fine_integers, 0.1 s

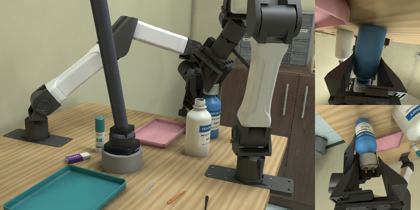R 288 -154 153, 10 51 -85, -98 20 1, 56. L 290 -147 69, -68 -64 -36, 68 -73 2, 63. Camera -734 -354 403, 90 33 -29, 35 -94 3
28774,-15396,15273,-16921,20796,4873,5632,28986,-14710,6937,21363,8259,-14525,6335

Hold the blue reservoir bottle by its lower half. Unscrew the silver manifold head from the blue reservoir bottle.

28439,-15362,15417,-13036,22999,3626,5631,29006,-14696,6943,21361,8246,-14520,5335
